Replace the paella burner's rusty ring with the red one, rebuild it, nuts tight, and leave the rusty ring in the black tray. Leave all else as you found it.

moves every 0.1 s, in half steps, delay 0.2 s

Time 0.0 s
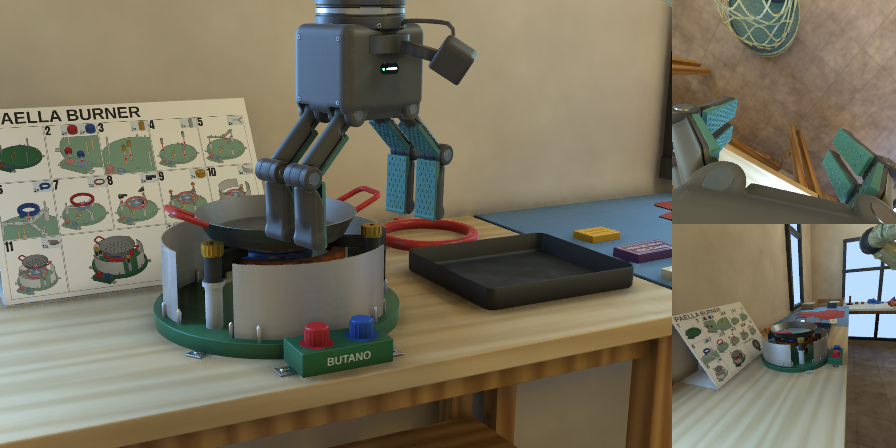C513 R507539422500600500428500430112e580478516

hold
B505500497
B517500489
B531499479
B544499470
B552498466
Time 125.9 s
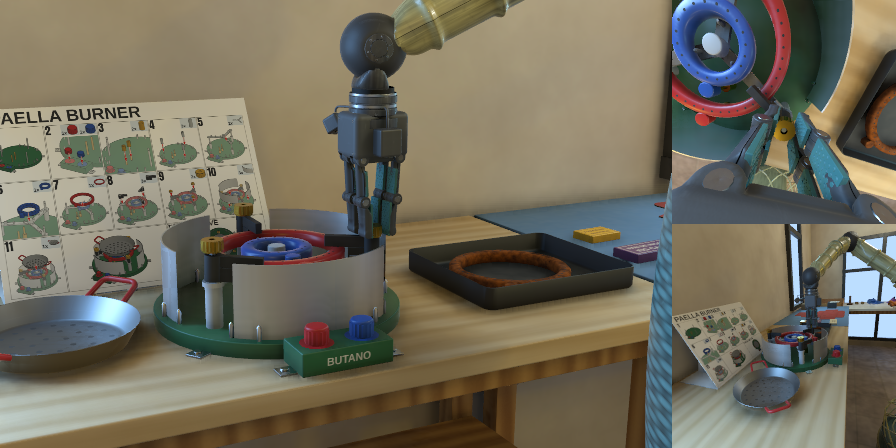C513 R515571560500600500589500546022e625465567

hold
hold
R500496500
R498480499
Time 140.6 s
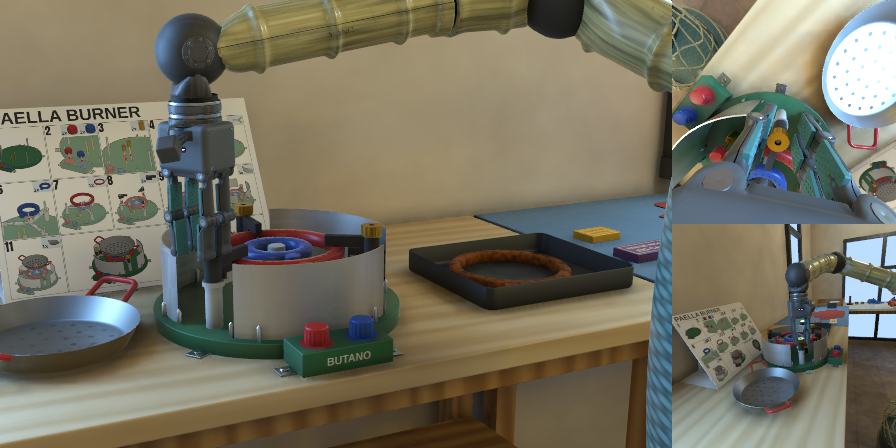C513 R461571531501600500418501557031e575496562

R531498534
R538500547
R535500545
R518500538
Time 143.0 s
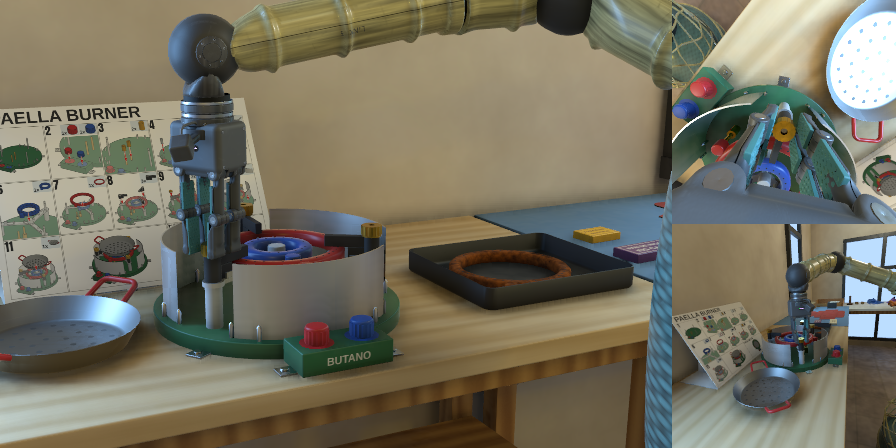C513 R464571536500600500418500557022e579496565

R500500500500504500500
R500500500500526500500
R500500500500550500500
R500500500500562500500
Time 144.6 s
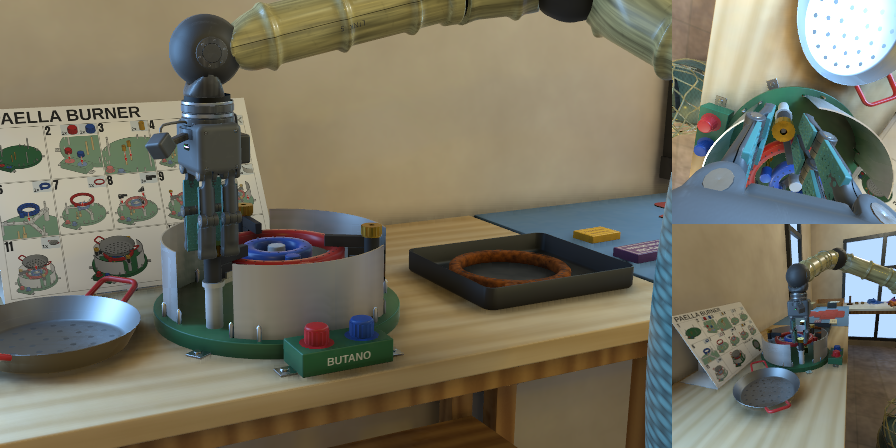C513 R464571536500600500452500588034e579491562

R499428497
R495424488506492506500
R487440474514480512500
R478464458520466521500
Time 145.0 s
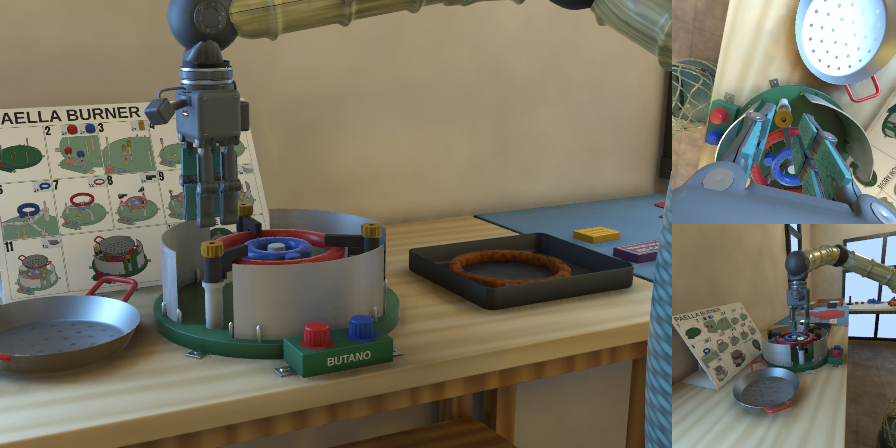C513 R464559536499600500450499587034e580487561

R469486441525454528500e506464478
R466496435530446533500
R465500432531446534500
R470514439526454531500
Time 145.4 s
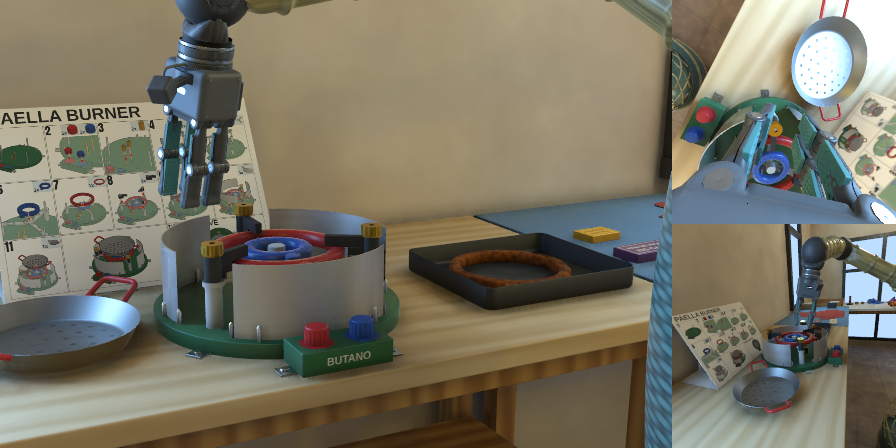C513 R459553526480597514431476568034e582479557

R477538455520464522500
R483566477511478513500
R487594495503490506500
R481602505
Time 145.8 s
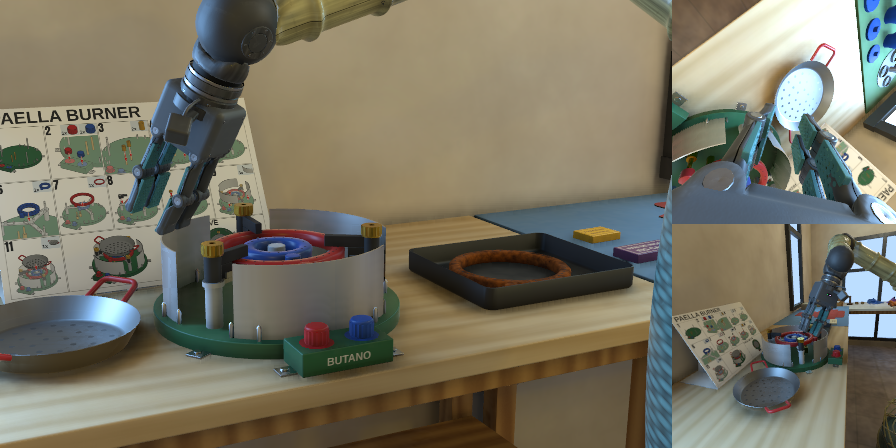C513 R452560514456587521421451537034e580477554

R474594510
R473570512
R479546509
R490524506
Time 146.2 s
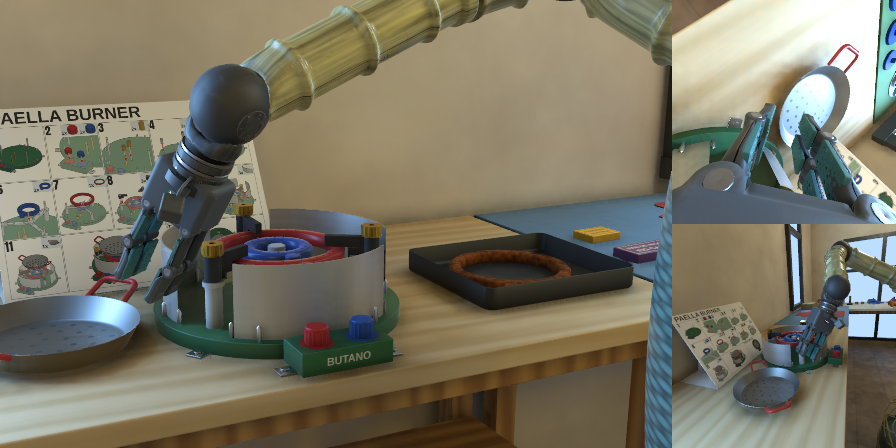C513 R448578516455587520421451536034e575485555

R496508503
hold
R500500500
hold
hold
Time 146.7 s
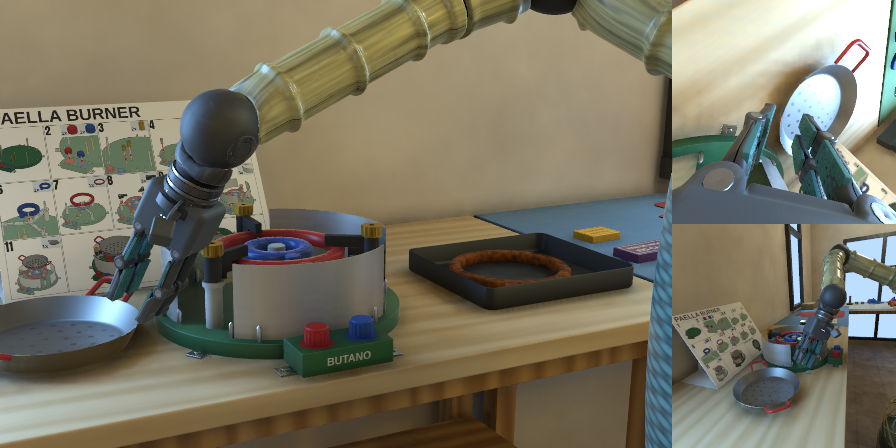C513 R446583517455587520421450536034e571489555

hold
R494510503502500501484
R487524507
R480538507500500500500
R477544508
R476544510
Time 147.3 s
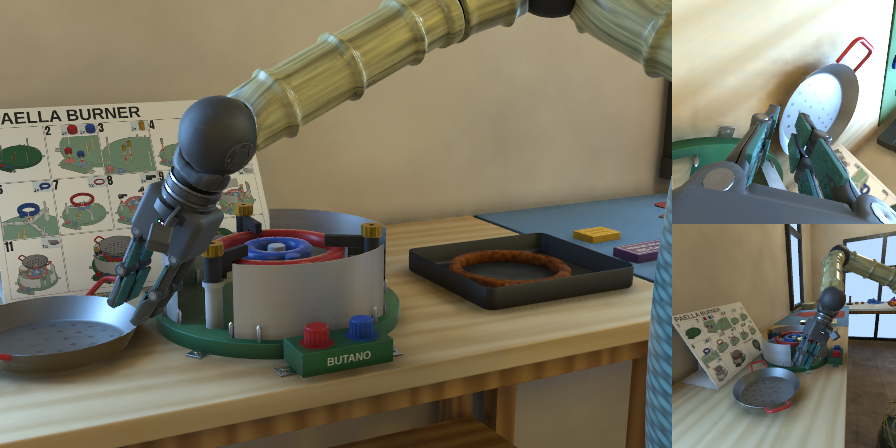C513 R444585517454586521421450535017e570491554

R478542511
R483532506
R488524505
R494512503
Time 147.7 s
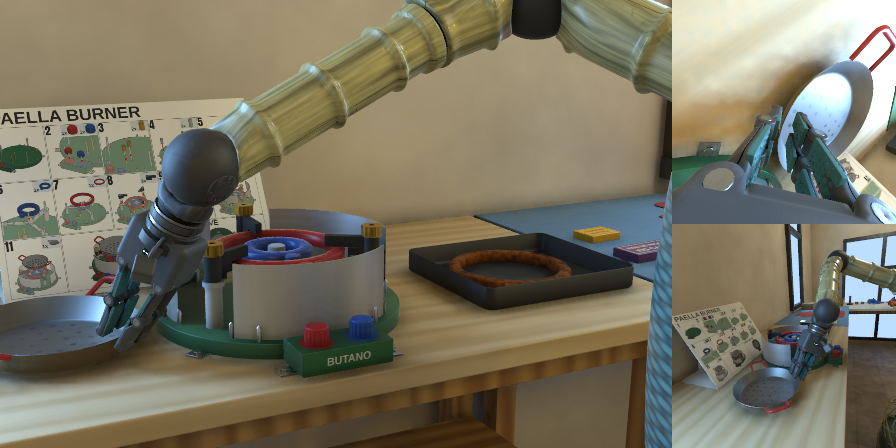C513 R439596520455587521421450536018e564499554

hold
hold
hold
hold
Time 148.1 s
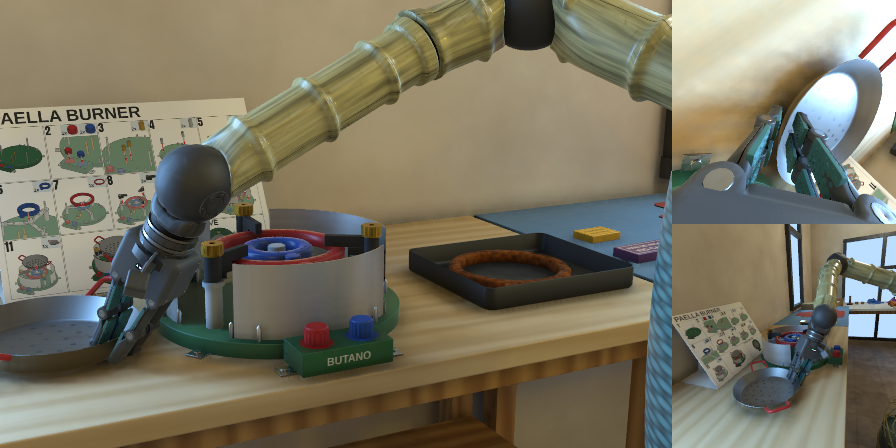C513 R438598520454587521421450535018e564500554

R500500500500500500482
hold
hold
hold
R501498498
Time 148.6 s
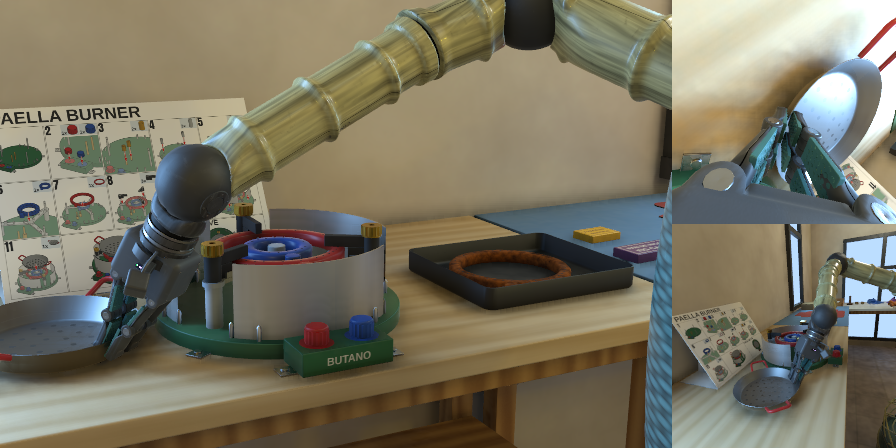C513 R438598520454587521421450535006e564500554

R501490498
R500480500
R500466500
R500450500
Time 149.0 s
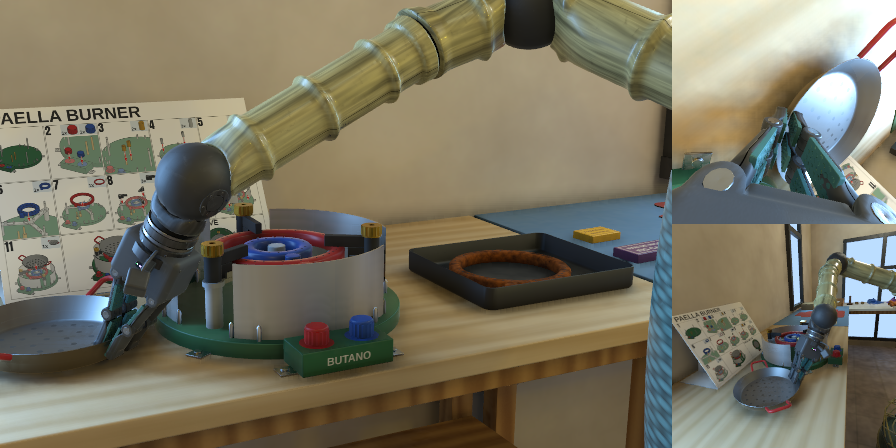C513 R438597520455587520421451536006e564500553

R501426498
R503408499
R506396501503502504500
R511392504503504504500
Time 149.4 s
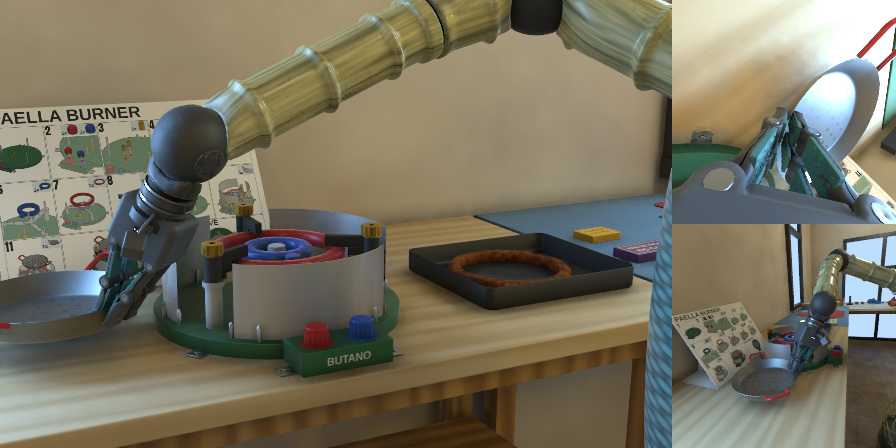C513 R438585520456587520420452536006e566495553

R529402509502510505500
R551422515502518505500
R574448523503526504500
R591472530502532501500
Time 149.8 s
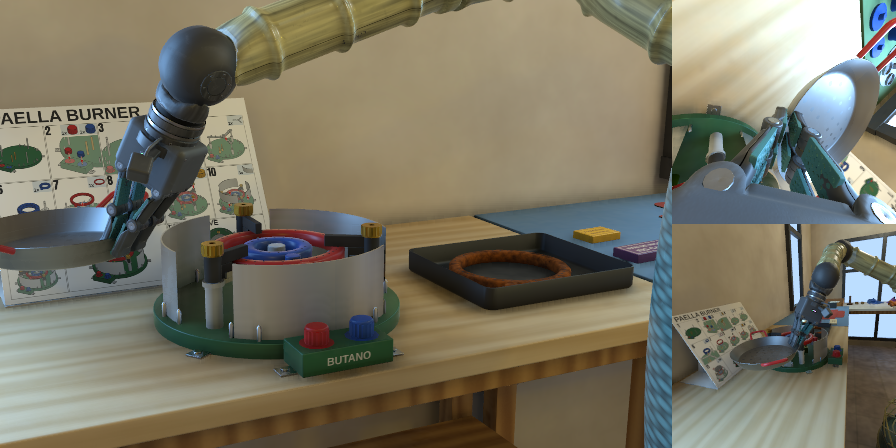C513 R444563522457587524424450542006e576481553

R602488535502536501500
R607496537501538503500
R610500537501538503500
R608498536502538501500
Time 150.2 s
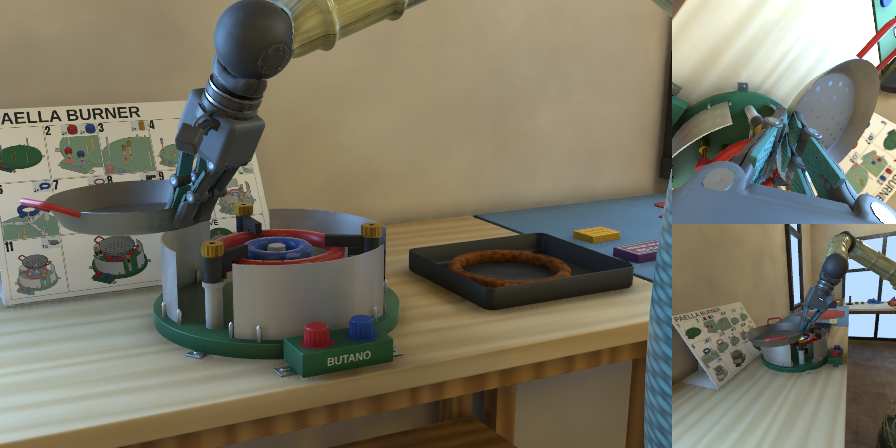C513 R465559529464587534438450560006e589470555

R600498534502536501500
R592500529502532501500
R572504522503524499500
R550508517504518500500
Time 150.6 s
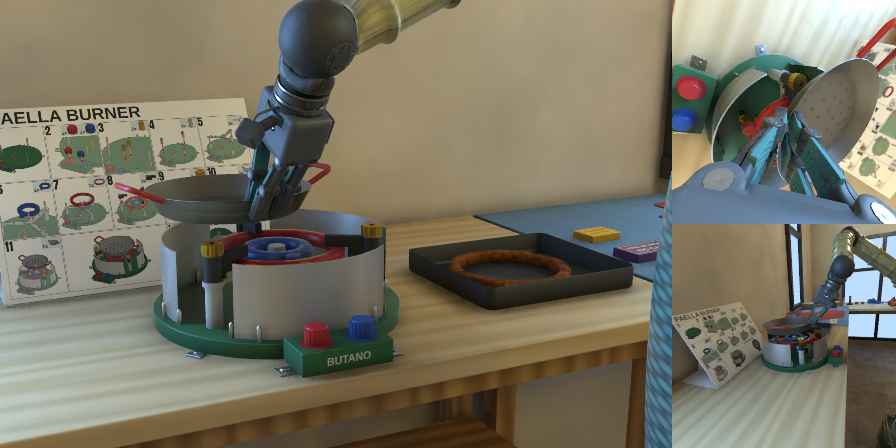C513 R484559536473587541454451574006e600464556

R527516508503510502500
R511520504
R503512502
R500502500504500500500
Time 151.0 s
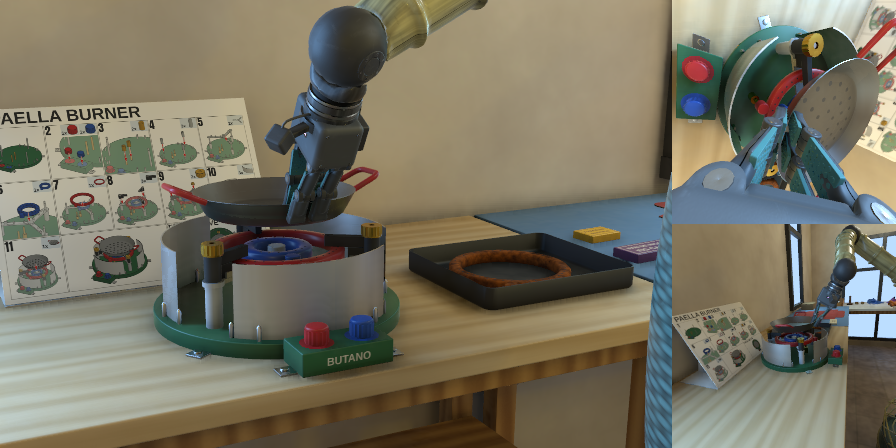C513 R494562539478587544463451579006e606461557

R501496498
hold
hold
hold
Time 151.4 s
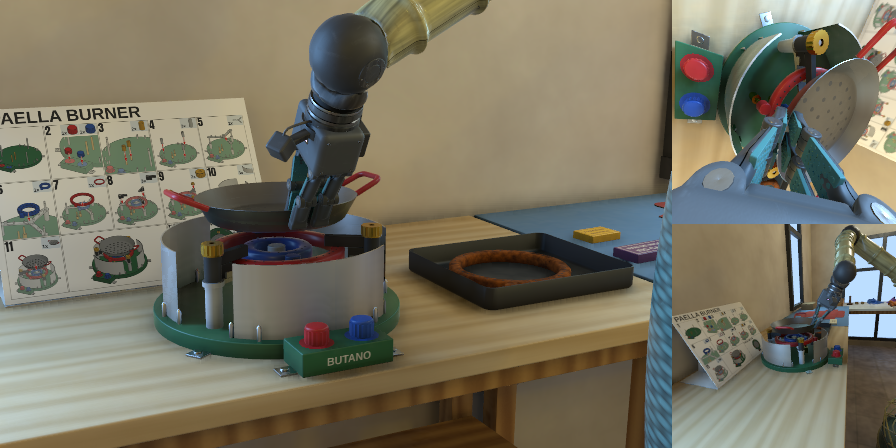C513 R494563539479587545462450578006e605462557

hold
R499510497
R501522498
R500522500
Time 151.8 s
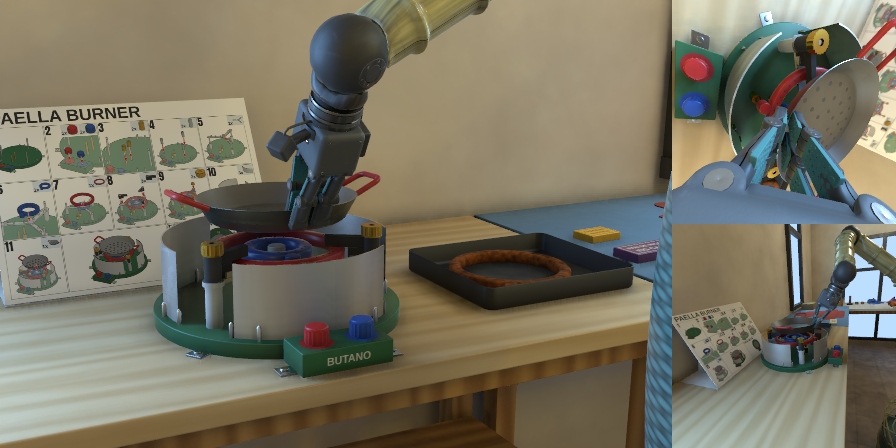C513 R494563539479587545462450578006e605462557

R500512500503502502500
R501508498
R501508498
hold
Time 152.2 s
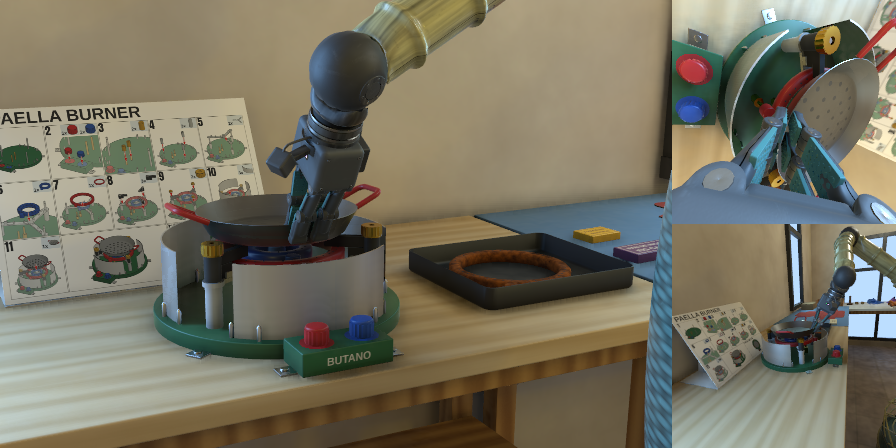C513 R494568539479587545463450578006e603464558

hold
hold
R500500500498500499539
hold
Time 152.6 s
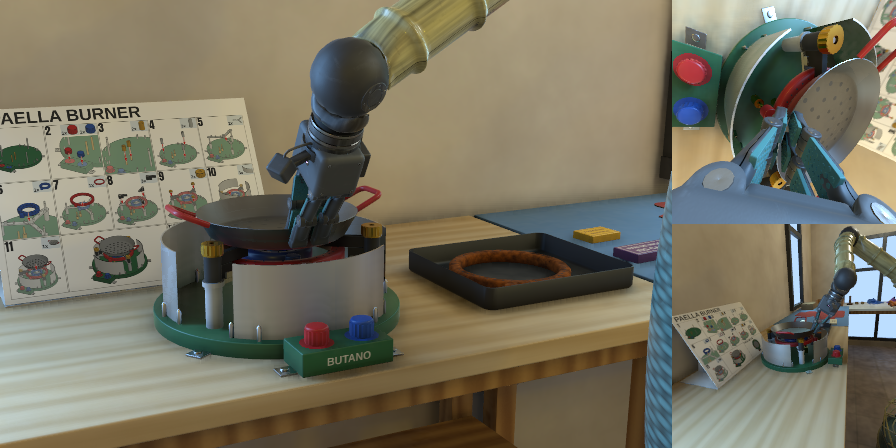C513 R494569539478586546463449578006e603464557

hold
hold
hold
hold
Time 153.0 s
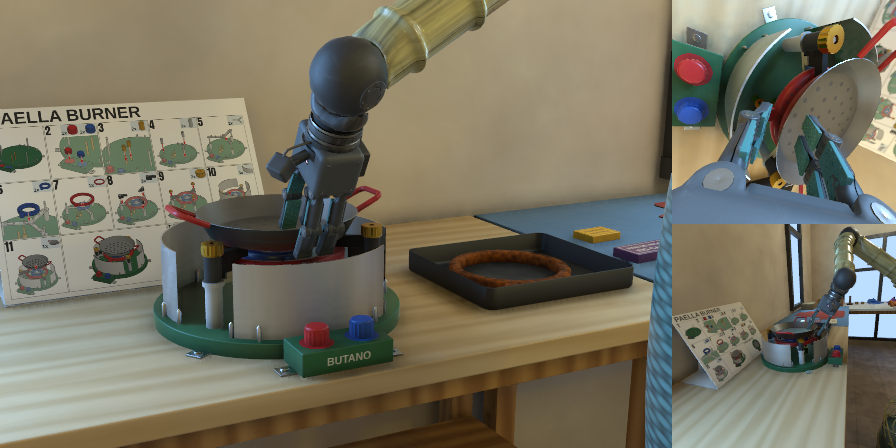C513 R494569539479587545463450578046e603464558

R503492495
R506476485
R512456475
R517438466
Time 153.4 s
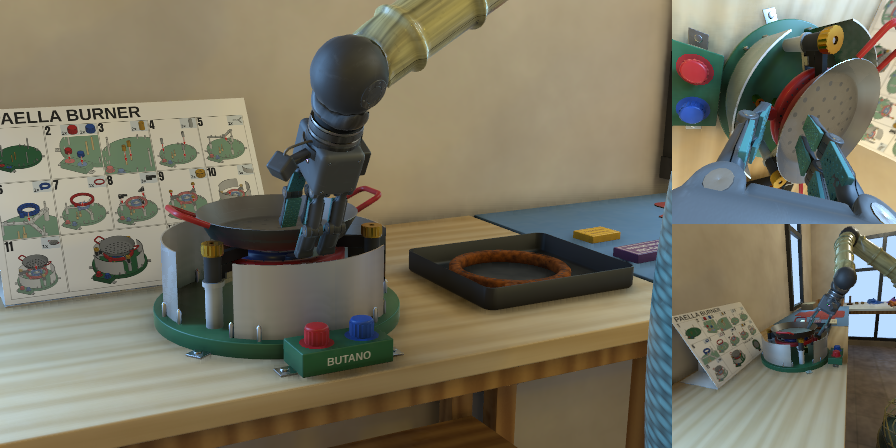C513 R495567538479587545463450578045e604463557

R520428456
R523424447
R527426440
R531430437
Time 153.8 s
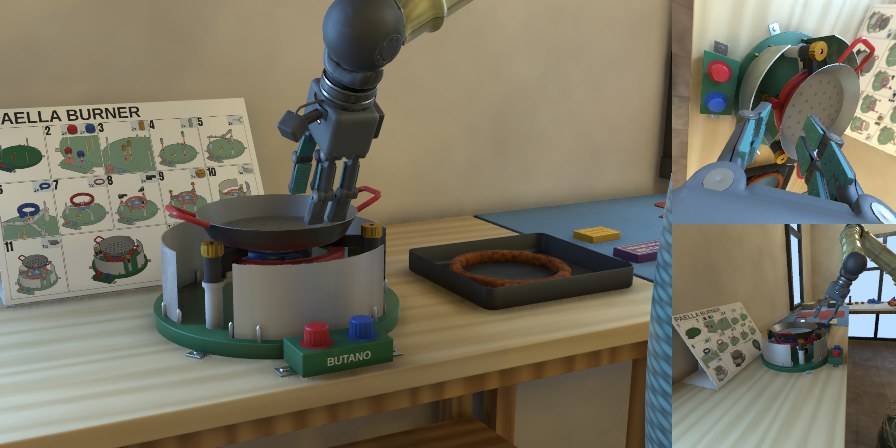C513 R498554530478587545463450578045e608457553

R526444446
R517460461
R507480479
R502492492
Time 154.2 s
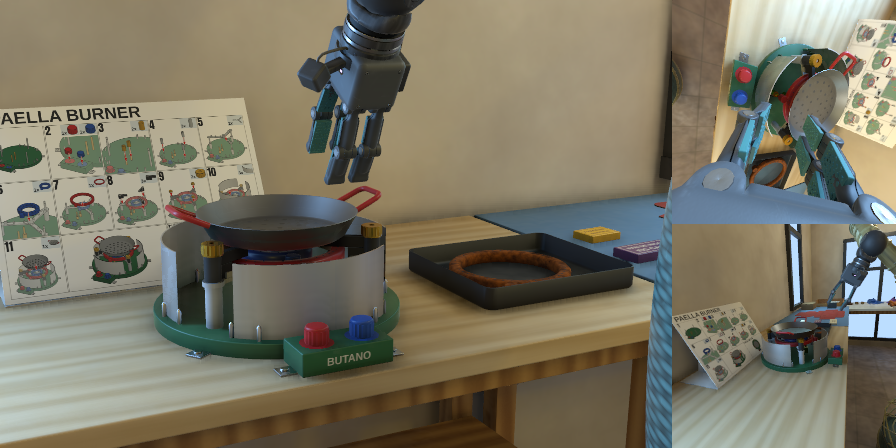C513 R505540517478586545463450578045e614447546

hold
hold
hold
hold
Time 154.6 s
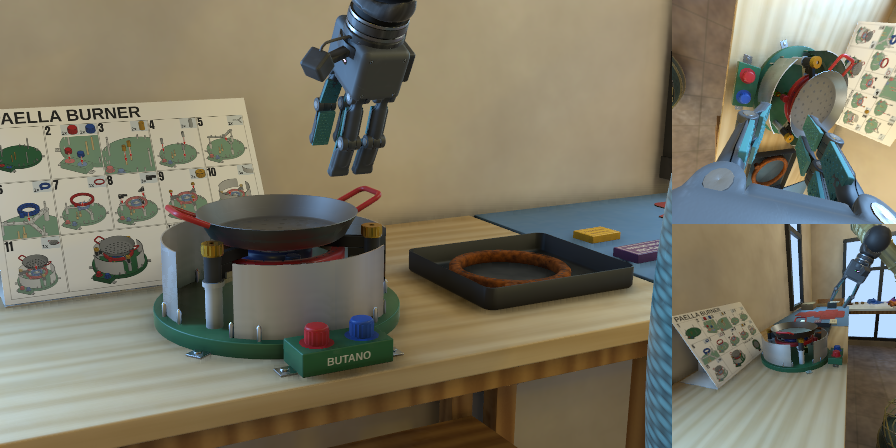C513 R505539516479587545463450578045e615447545

hold
hold
hold
hold
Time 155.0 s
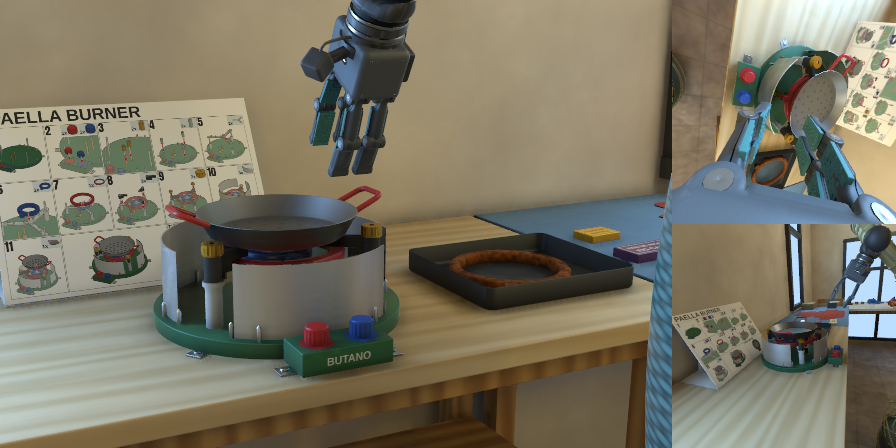C513 R505539516479587545463450578045e615447545

hold
hold
hold
hold
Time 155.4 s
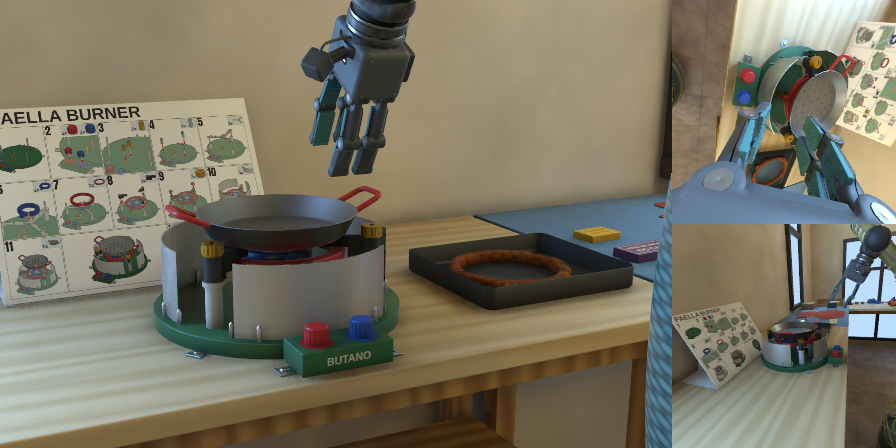C513 R505539516479587545463450578045e615447545

done
